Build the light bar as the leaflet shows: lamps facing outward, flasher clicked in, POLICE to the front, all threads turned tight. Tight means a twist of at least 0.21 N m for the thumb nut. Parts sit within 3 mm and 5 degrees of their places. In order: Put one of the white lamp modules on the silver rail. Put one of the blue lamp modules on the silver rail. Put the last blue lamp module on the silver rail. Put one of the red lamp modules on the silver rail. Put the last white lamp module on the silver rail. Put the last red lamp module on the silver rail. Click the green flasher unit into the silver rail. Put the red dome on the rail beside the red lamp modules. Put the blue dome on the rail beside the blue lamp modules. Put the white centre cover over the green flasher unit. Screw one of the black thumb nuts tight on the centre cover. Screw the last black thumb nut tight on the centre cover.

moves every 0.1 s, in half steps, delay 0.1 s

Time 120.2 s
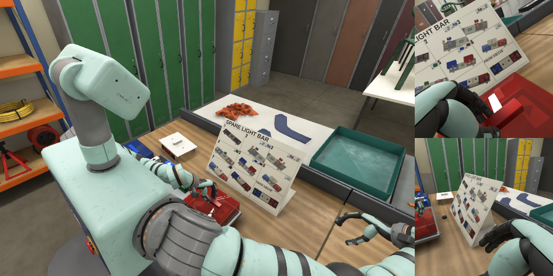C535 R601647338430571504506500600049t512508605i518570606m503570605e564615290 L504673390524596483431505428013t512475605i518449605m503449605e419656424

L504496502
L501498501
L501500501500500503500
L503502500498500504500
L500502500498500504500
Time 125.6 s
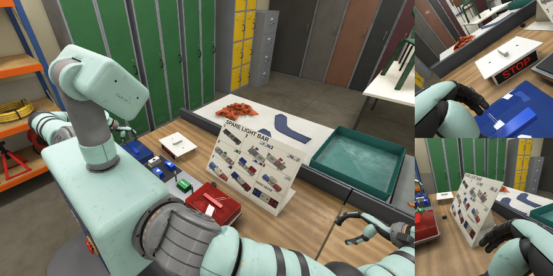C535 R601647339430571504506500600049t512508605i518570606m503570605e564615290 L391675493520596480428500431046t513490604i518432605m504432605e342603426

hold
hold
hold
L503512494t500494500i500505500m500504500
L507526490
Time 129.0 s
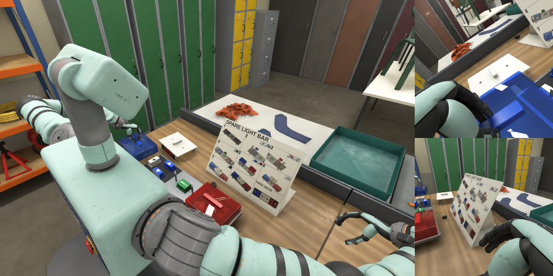C535 R601647339430571504506500600049t512508605i518570606m503570605e564615290 L409662478519596481429500429013t512476605i518451605m504449605e341584424

L575474434499498499500e508484509
L575478434499496499500t503483495e508500512
L575484434e511520517
L575500437500496500500e520526530
L565516444e526536536
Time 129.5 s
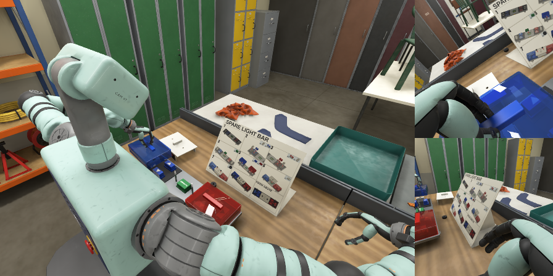C535 R601647339430571504506500600049t512508605i518570606m503570605e564615290 L430658460519596481430500428013t512476605i518451605m504449605e344585428

L545536463
L525548479
L509544489
L500530494
L497512497
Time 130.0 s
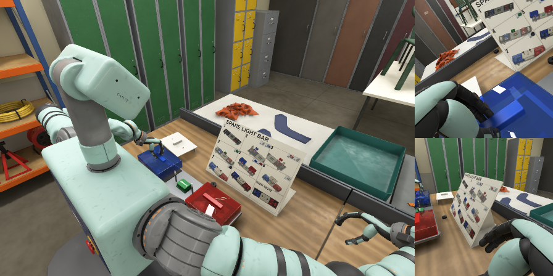C535 R601647339430571504506500600049t512508605i518570606m503570605e564615290 L440669452519596481431500427013t512476605i518451605m504449605e346602431

L499500499
hold
hold
hold
Lt504483495
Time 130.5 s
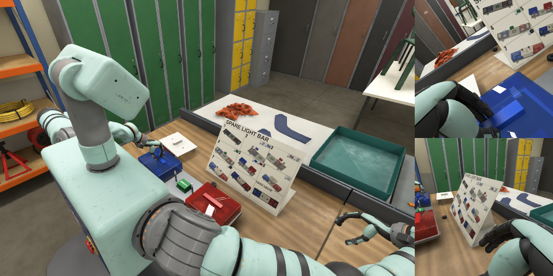C535 R601647339430571504506500600049t512508605i518570606m503570605e564615290 L440670452519596481431500427013t512476605i518451605m504449605e346602431

L496496498
L494496500
hold
hold
hold
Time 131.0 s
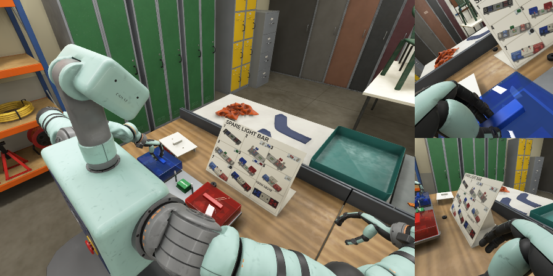C535 R601647339430571504506500600049t512508605i518570606m503570605e564615290 L439670453519596481431500427013t513476605i518450605m504449605e346602431

L500502492504500499500t502483494m500503499
L502508487507500499500
L499510490506500500500
L497506494
L499502499503500500500
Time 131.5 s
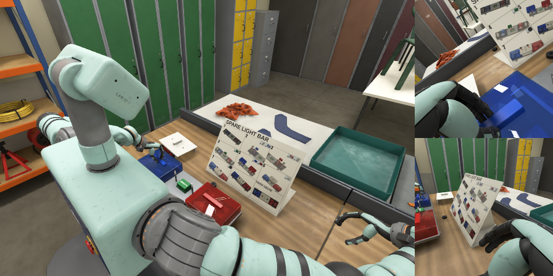C535 R601647338430571504506500600049t512508605i518570606m503570605e564615290 L439673451519597485431502427013t513475604i518450605m504449605e345607429

L499500501
L497500503
L497498506
L498496507
L498498504497500500500
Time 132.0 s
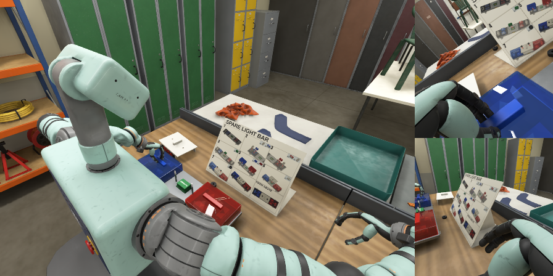C535 R601647339430571504506500600049t512508605i518570606m503570605e564615290 L439673453519597485431503427013t513475604i518450605m504449605e345608429

L498500504494500500500
L498502504494500500500
L499502501496500501500
L499502499496500501500
hold
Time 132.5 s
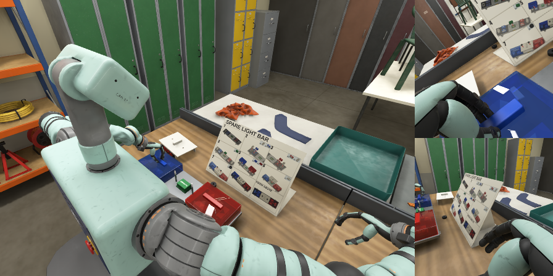C535 R601647338430571504506500600049t512508605i518570606m503570605e564615290 L439675453519596481431499427013t513475604i518450605m504449605e347607431

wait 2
L499496499t501491498i500506498m500502499
L499494499t499500500i500501500m500501500
L499492499t500501500i500499500m500499500
L499488499t500501500i500498500m500498500
L499480499t501501500i500498500m500497500
L499472499t500502500i500497500m500497500
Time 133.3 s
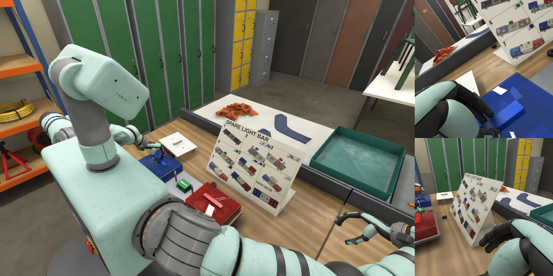C535 R601647339430571504506500600049t512508605i518570606m503570605e564615290 L440673453519596481431499427017t513478605i518448606m504448605e347604431

L499466499t500508500i500490500m500491500
L499462501t500512500i500485500m500487500
L500470508500492500500t500509500
L502480517499482499500m500493500
L505490528499474496500
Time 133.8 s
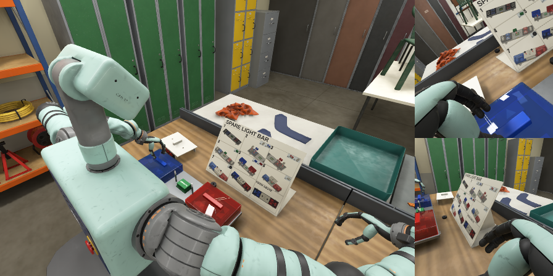C535 R601647338430571504506500600049t512508605i518570606m503570605e564615290 L440665455520596482436499423042t513488605i518433606m504434605e347598432

L505500537500468497500
L506504541500464497500
L507504540500464497500
L507504540500464497500
L507504540500464497500
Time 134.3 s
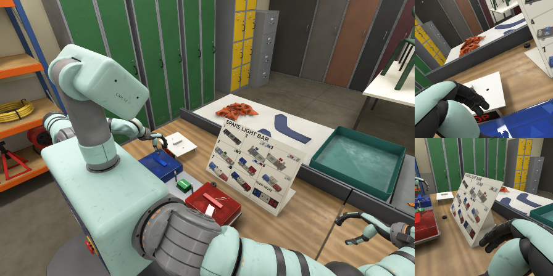C535 R601647339430571504506500600049t512508605i518570606m503570605e564615290 L443666467528595489464499407044t513489605i518432606m504432605e350611433

L507506540500464497500
L507506540500464497500
L509506538500464497500
L507506540501464499500
L507508540501464499500
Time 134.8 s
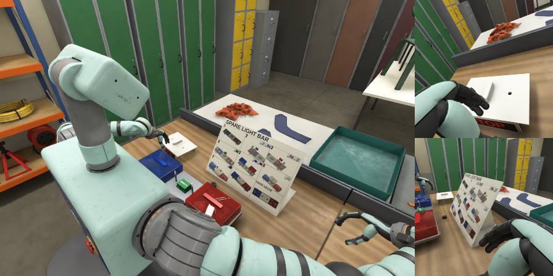C535 R601647339430571504506500600049t512508605i518570606m503570605e564615290 L445669478532595499498499400044t513489605i518432606m504432605e358624435

L507506540503462497500
L507506540503462497500
L509508538500464497500
L509506538500464497500
L509506538503464497500
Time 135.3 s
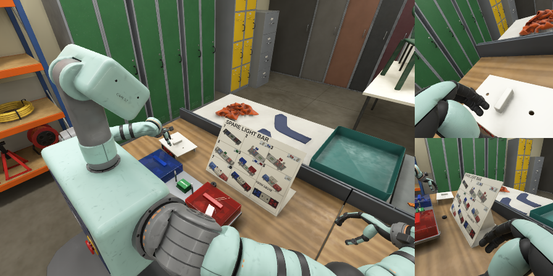C535 R601647338430571504506500600049t512508605i518570606m503570605e564615290 L448671489533594509530499405044t513489605i518432606m504432605e371635437

L507508540504464499500
L507506537503466497500e553520510
L508504531501470499500e548514510
L505504526501474499500
L504502518501482499500
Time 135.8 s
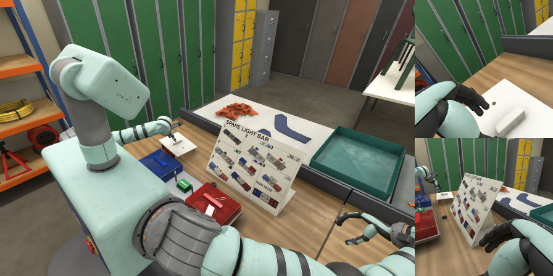C535 R601647339430571504506500600049t512508605i518570606m503570605e564615290 L451673500530593522560500420044t513489605i518432606m504432605e384640439

L501500513503488500500
hold
L499498501
hold
hold
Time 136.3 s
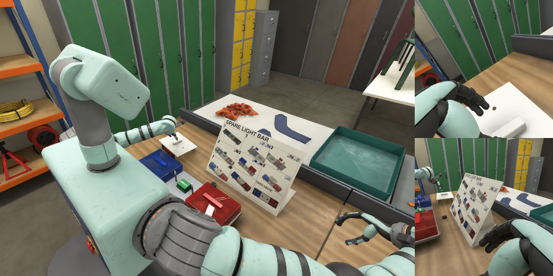C535 R601647338430571504506500600049t512508605i518570606m503570605e564615290 L451674502528593524564501423044t513489605i518432606m504432605e387641440

L504510504t500496500i500503500m500503500
L510526510499500499500t500494500i500505500m500505500
L511532509i500505500m500505500
L510530507t500498500
L505524506t500494499i500505499m500502499
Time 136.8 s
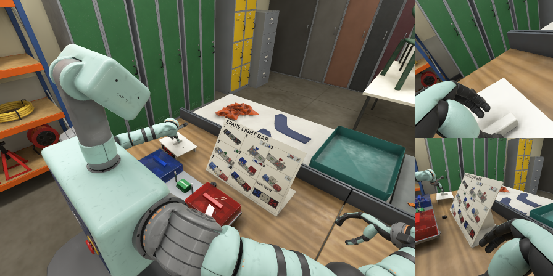C535 R601647339430571504506500600049t512508605i518570606m503570605e564615290 L454681504529593524564500423034t513484605i518437606m504437605e390642440

L503518503t500498500i500503500m500502500
L500508500t500495499i500505499
Lt501489497i500508498m500505499
Lt500501500i500499500m500501500
L497498500
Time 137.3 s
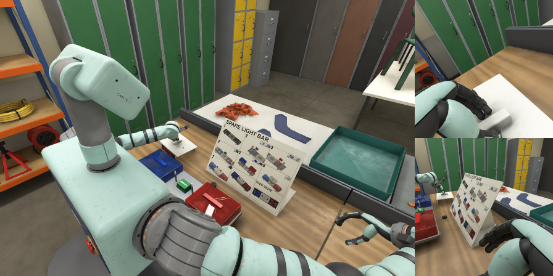C535 R601647338430571504506500600049t512508605i518570606m503570605e564615290 L454683505529593524564500423022t513477603i518443605m504441605e391643439

hold
hold
hold
Lt500493501i501505501m499505501
Lt500490500i501509498m500509497
Lt501489500i500510498m500509497
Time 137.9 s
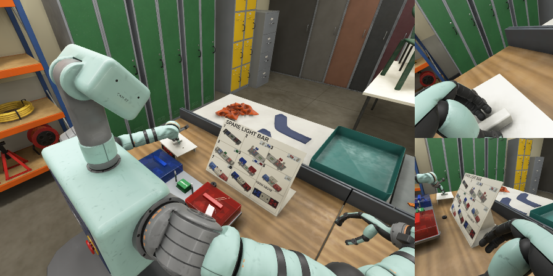C535 R601647338430571504506500600049t512508605i518570606m503570605e564615290 L454683505529593524564500423020t513477605i519444606m503444605e391643439

Lt502487498i499510497m500509496
Lt502485496i499508497m500508496
Lt501485496i499509497m501509496
Lt500485496
Lt500484495
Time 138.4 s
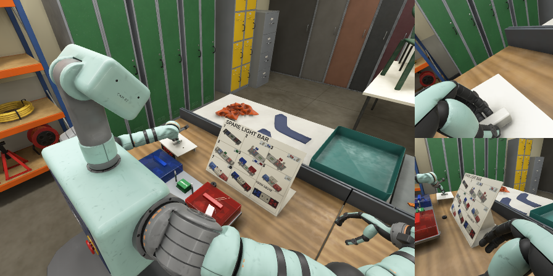C535 R601647338430571504506500600049t512508605i518570606m503570605e564615290 L454683505529593524564500423011t513473605i518449604m504450603e391643439

hold
hold
L499474499
L499448499e498486510
L499422493500502500500e494480514
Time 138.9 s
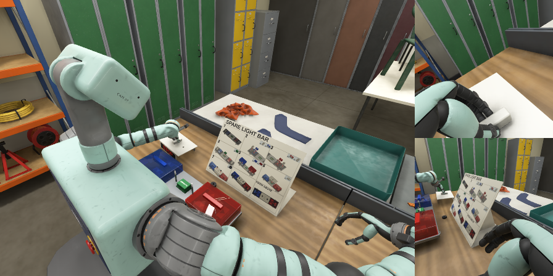C535 R601647339430571504506500600049t512508605i518570606m503570605e564615290 L454678505529593524564500423011t513473605i518449604m504450603e391641440

L500404486500508500500
L504404469500520500500
L508418454500530500500
L509440445500536500500
L509460442500538500500e463482499
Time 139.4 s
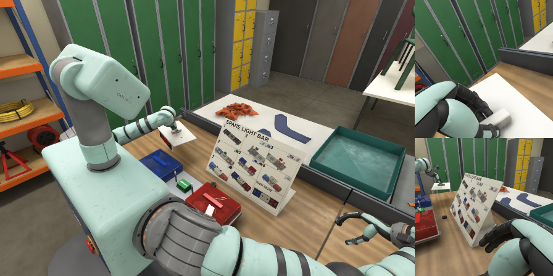C535 R601647338430571504506500600049t512508605i518570606m503570605e564615290 L457656493534593516543500410011t513473605i518449604m504450603e385637442

L510476441500538500500e465484498
L511486442500538500500e465488495
L511494442499538499500
L510496441499538499500
L510496441500538500500
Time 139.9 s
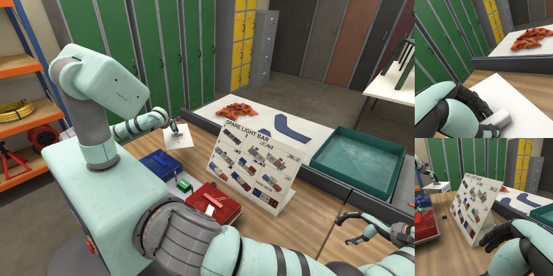C535 R601647339430571504506500600049t512508605i518570606m503570605e564615290 L460654477537593504509500400011t513473605i518449604m504450603e375634440

L510496441500538500500
L511496442499538499500
L511496442499538499500
L511496442499540499500
L510496444500540500500
